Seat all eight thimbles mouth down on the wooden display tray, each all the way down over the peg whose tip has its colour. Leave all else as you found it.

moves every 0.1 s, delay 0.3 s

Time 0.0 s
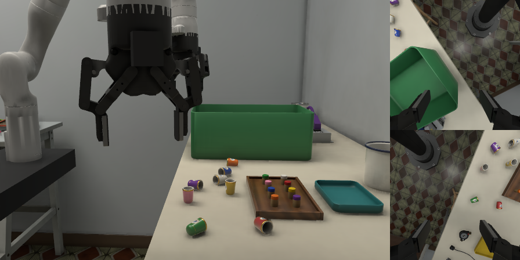C511 R483524357500600500595500530085e413414337 L493519490501600492421506560085e421411510

hold
R500497500
R500493500
R504488509501502498500
R509485523502505495500
R515486538503509492500
R519491547505512490500
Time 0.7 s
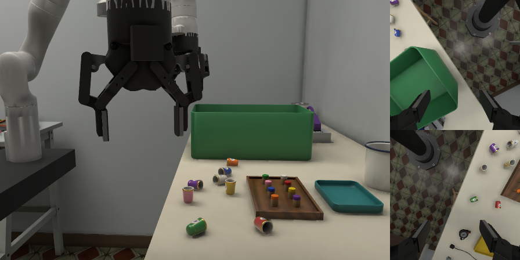C511 R484521358501600501596498528085e412413337 L493519490501600492420506560085e421411510

R521497551506512489500
R521500553507512489500
R521500554508512489500
R521501553508512489500
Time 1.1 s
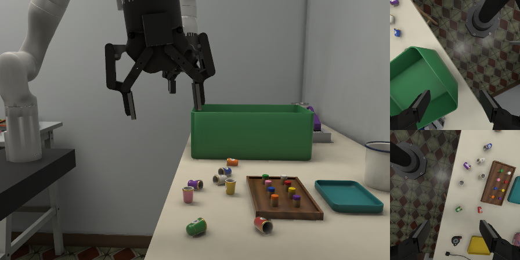C511 R492517378516599507598483512085e410412345 L493519490501600492421506560085e421411510

R519501548507511490500
R516501540506509492500
R512500528505506494500
R507500517503503496500
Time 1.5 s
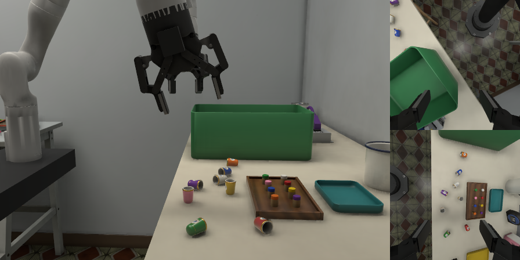C511 R501517401532594513595469491085e411412355 L493519490501600492420505560085e421411510

R504500506502501497500
R501501502
hold
hold
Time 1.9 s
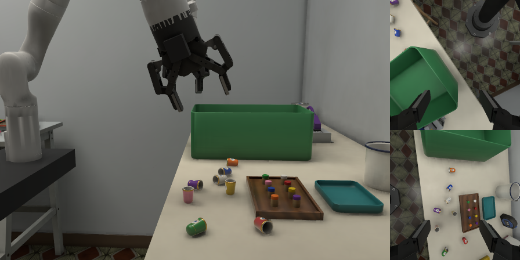C511 R504517410539591516592464484085e411413360 L493519490501600492420506560085e421411510

hold
hold
R502502496498500500500
R504506490495498501500
R509515479489494503500
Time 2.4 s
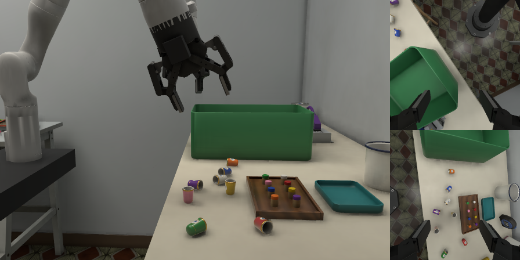C511 R504517410539591516592463484085e411413360 L493519490501600492420506560085e421411510

R515523467484491505500
R519530458480489507500
R521532453477487508460
R521534452477486510460
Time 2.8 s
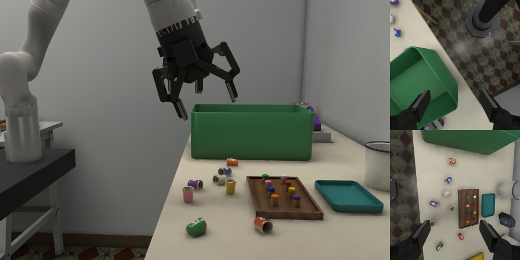C511 R508523400534594505594466497085e417417361 L493519490501600492420506560085e420411510

R520533453478487512460
R518529458481489511500
R515523467484491509460
R510515479489494506460
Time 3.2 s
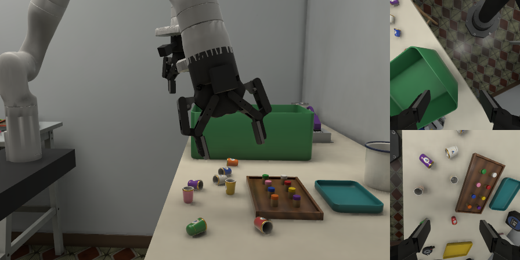C511 R518539376520595475595487529078e434432365 L493519490501600492421506560085e420411510

R505508490495497503500
R503503496498498501500
hold
hold
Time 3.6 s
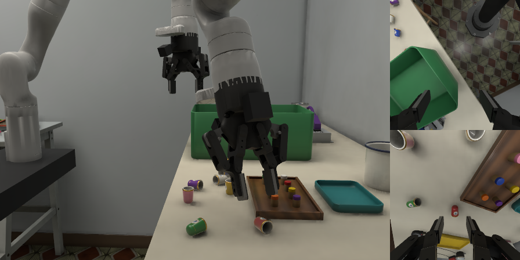C511 R522545369515592465593499537031e442444368 L493519490501600492421506560085e420411510

R500499500
hold
hold
R500505500499501500500
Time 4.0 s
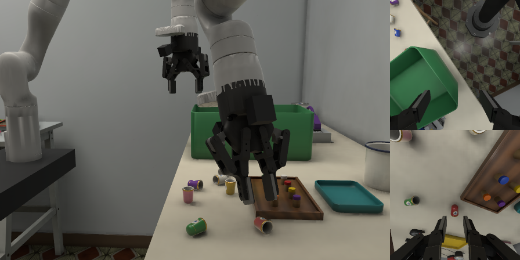C511 R522545368515592464593500538031e442444368 L493519490501600492420506560085e421411510

R500511500
R499516501
R500514500500501500500
R500512501
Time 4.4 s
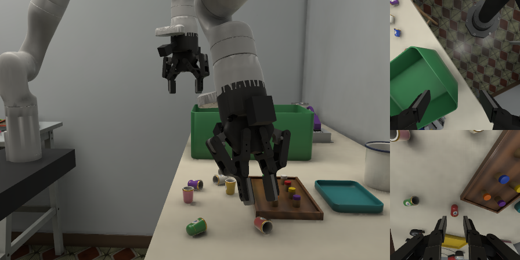C511 R522548368514592463593500537031e443446369 L493519490501600492420506560085e421411510

R499510500500500500482
R500504500
R500501500
R500501500
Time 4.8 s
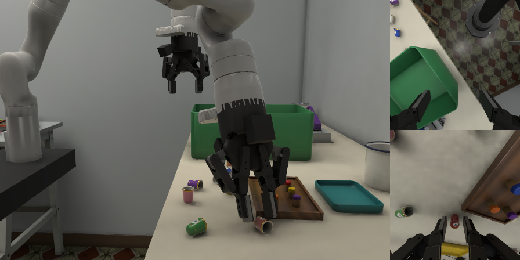C511 R522553368514592463593500536031e444448370 L493519490501600492420506560085e421411510

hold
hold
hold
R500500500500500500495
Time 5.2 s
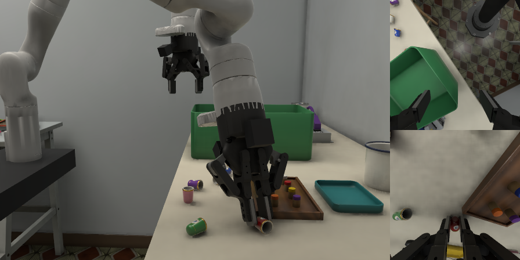C511 R522553368514592463593500536016e444448370 L493519490501600492420506560085e421411510

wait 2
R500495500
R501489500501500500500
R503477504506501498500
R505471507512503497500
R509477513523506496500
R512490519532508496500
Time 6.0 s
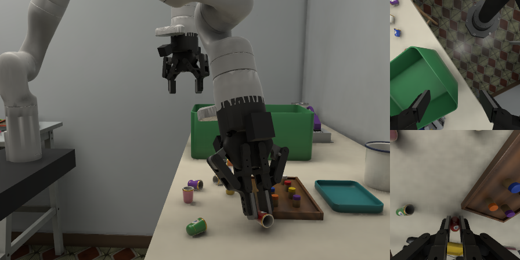C511 R523548369515593466593498536016e443445368 L493519490501600492420506560085e421411510

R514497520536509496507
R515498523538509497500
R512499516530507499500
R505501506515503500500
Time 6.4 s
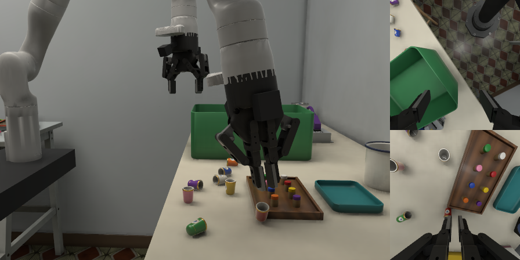C511 R528541378520597512596478517012e441440348 L493519490501600492420506560085e421411510

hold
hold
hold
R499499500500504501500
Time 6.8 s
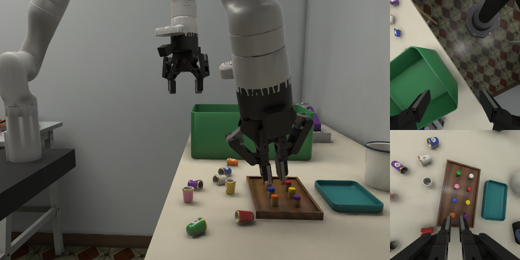C511 R530541381521593530597475508014e442443335 L493519490501600492421506560085e420411510

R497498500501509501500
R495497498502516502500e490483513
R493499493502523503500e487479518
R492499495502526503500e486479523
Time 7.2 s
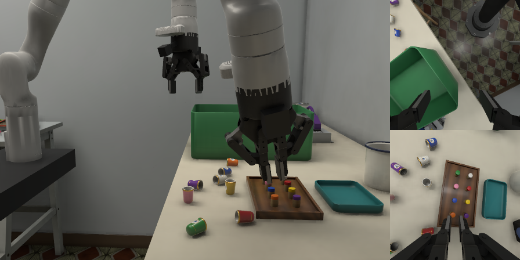C511 R530541381522593529597476501014e441441335 L493519490501600492421506560085e421411510

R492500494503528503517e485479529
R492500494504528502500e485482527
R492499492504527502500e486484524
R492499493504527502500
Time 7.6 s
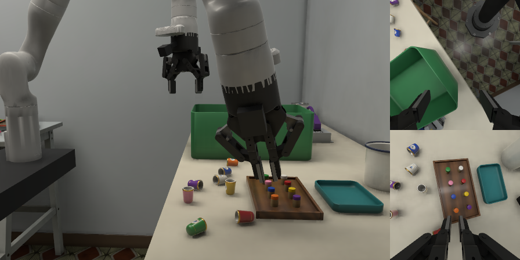C511 R527541378528593523591482463014e435432346 L493519490501600492420505560085e421411510

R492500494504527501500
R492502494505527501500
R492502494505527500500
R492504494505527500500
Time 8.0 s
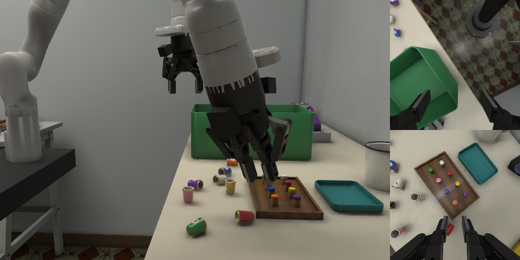C511 R523541375534593517568488427031e429426355 L493519490501600492420505560085e421411510

R492507495506526499500
R493508494505521499500
R495506496504515499500
R498503499502509499500
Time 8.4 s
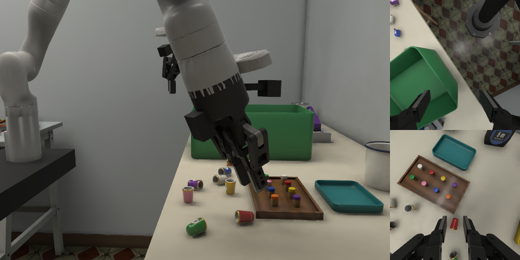C511 R519543372540591509528498404031e425423362 L493519490501600492420505560085e421411510

R498503500500504500500
R499502500
R500501499500500500500
hold
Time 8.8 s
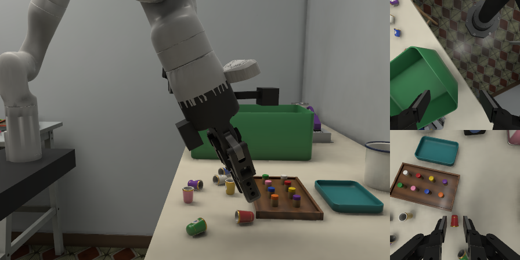C511 R518544371542591507516500401031e424422365 L493519490501600492420506560085e421411510

hold
R500501500
R500506501
R499511501
R499516500
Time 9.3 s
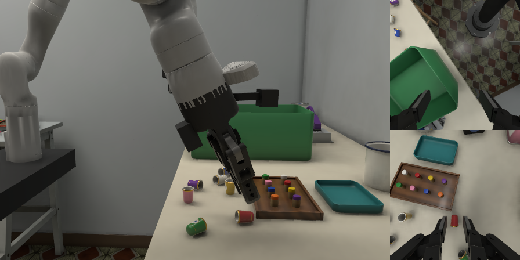C511 R518545371542591507516500401031e424423365 L493519490501600492420506560085e421411510

R501515500
R500514500
R500509500500500500485
R500505499
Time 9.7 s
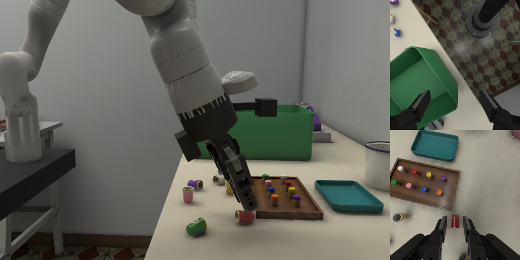C511 R518551371542591507516500401031e427425365 L493519490501600492420506560085e421411510

hold
hold
R500500500
hold
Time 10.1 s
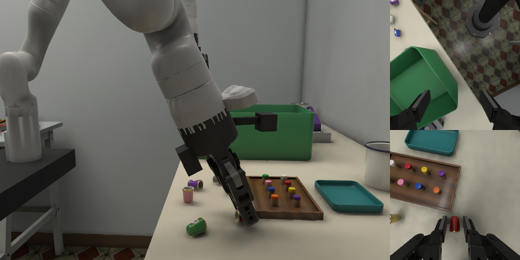C511 R518554371542591507516500401031e428427365 L493519490501600492421506560085e421411510

R500500500500500500495
hold
hold
R500495500
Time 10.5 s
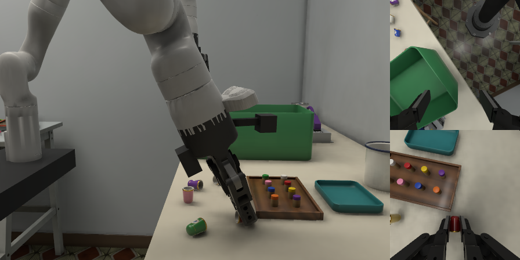C511 R518554371542591507516500401018e428426365 L493519490501600492420506560085e421411510

R499490500499498501500
R496486502497487503500
R492487503495476506500
R492490502496472506500
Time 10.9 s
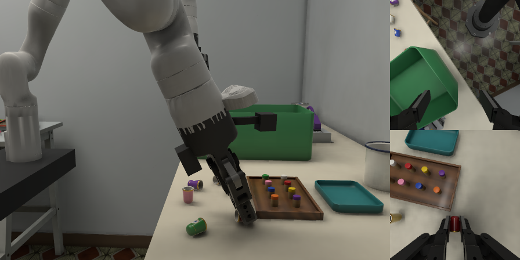C511 R518551371541591507517500402018e427425365 L493519490501600492420506560085e421411510

R492496503497471506500
R491501503497471506500
R491500503498472505500
R492499503500473504500
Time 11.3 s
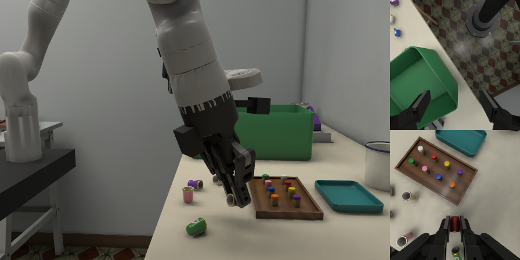C511 R514547373529595514555496416018e428425355 L493519490501600492420506560085e420411510

R492501502501473504500
R491501503501472503500
R491501504502472503500e512516472
R492501503503472503500e513520471
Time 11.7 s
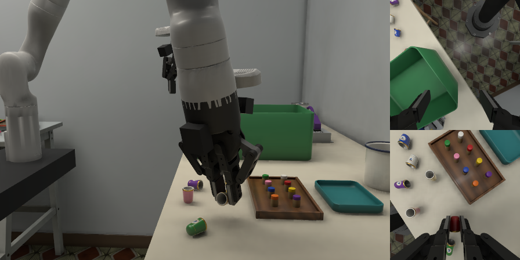C511 R510547374514596523588499452018e432429346 L493519490501600492421506560085e420411510

R492501502504473502500e514522471
R492500503505472501500e513523474
R491501503506471501500e514528474
R490502504507471501500e516534472
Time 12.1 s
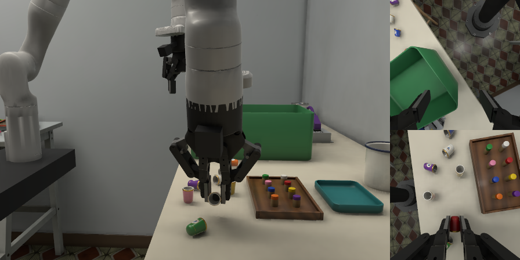C511 R506547375501596529599503488018e437437334 L493519490501600492420506560085e420411510

R491507502508473501500e515534478
R493512502508477500500e514530488
R496514502505486500500e510522494
R498512502502495500513
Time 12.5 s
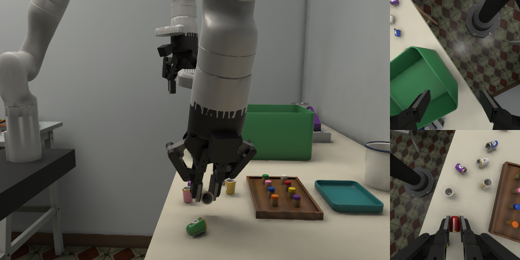C511 R502548377486592536595502532018e443449323 L493519490501600492421506560085e420411510

R500507501500499500500
hold
hold
hold
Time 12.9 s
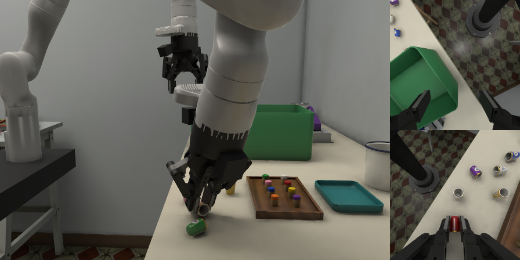C511 R501553377481590538590500544022e446456321 L493519490501600492421506560085e420411510

hold
hold
hold
R500495500
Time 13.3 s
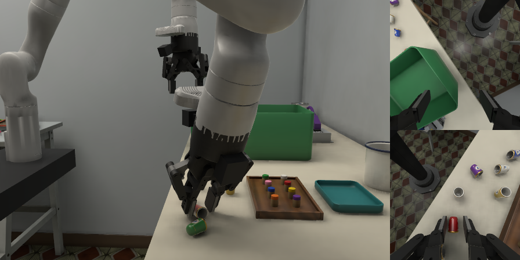C511 R501553377481591538590500544031e446456322 L493519490501600492420506560085e421411510

R499490501498500499500
R499486502487500494500
R498486504475500489500
R498488507471500486500
R498495503471500485500
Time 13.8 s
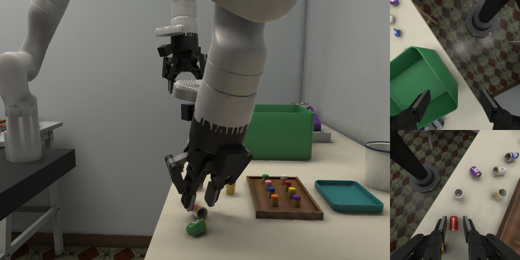C511 R501550377485594530590500544031e444450326 L493519490501600492420506560085e420411510

R498500502472500486500
R499498504474500487500
R500498503479500489500
R500499502485499492500
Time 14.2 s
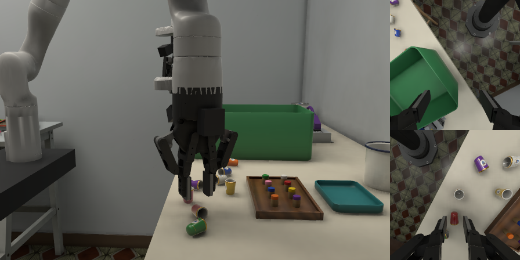C511 R500547379505599489590500544031e436433351 L493519490501600492421505560085e421411510

R500500501491500496500
R499501501496500498500
hold
hold
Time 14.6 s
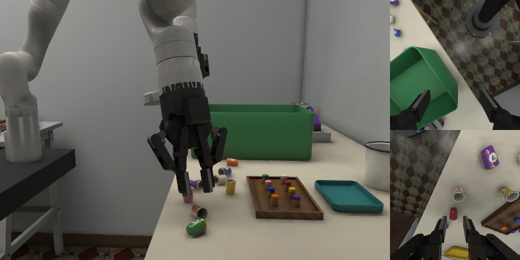C511 R500547380516593467590500544031e432432368 L493519490501600492420505560085e421411510

hold
hold
R500504499499501500500
R499508498
R499512498
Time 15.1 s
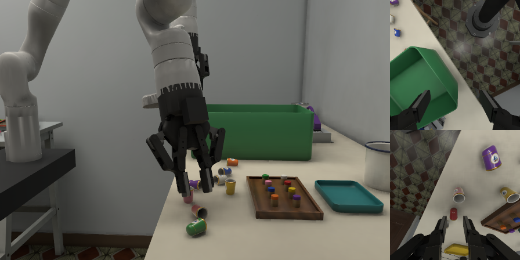C511 R500547380517592465590500544031e432431369 L493519490501600492420506560085e420411510

R500512498
R499510500
R499507500500501500483
R500503501
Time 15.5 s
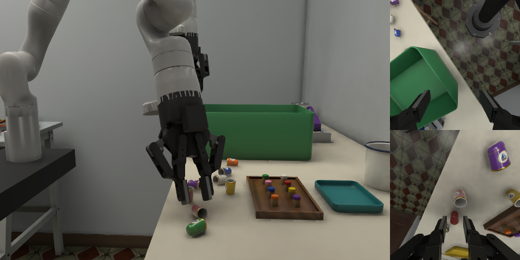C511 R500551379517592464590500543031e434433370 L493519490501600492421506560085e421411510

R500502500500500500500
hold
R500500500
hold
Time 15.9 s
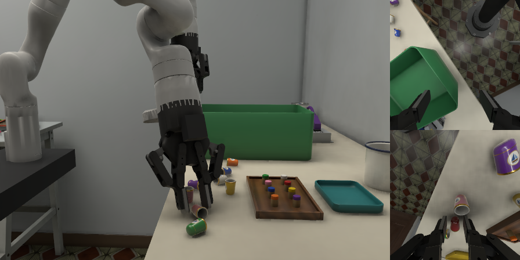C511 R499554379517592464590500543025e434434370 L493519490501600492420506560085e421411510

R500500500500500500495
hold
hold
R500495500
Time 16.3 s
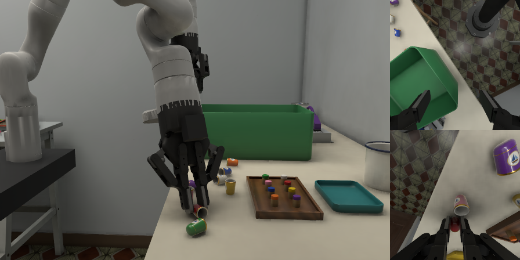C511 R500553379517592464590500543016e434434370 L493519490501600492420506560085e421411510

R501489500501500500500
R507477503508502498500
R514471506516505497500
R524477509527507496500
R531490512536510496500
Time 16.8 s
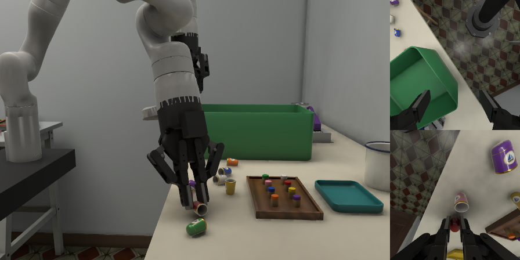C511 R500550380517593466590499543016e432431367 L493519490501600492421506560085e421411510

R534498512540511497500
R535499514542511499500
R536500513542511501500
R537501512542510504500
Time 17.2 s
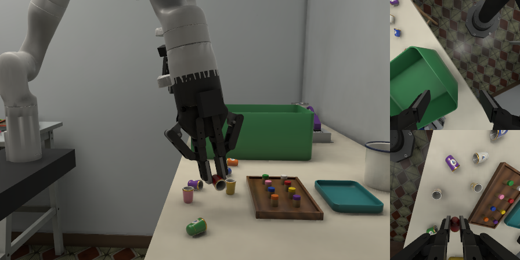C511 R511542385521598505594479526016e433431342 L493519490501600492420506560085e420411510

R536501513542508506500
R534502512540506508500
R530502509535505508500
R525503508530503508500
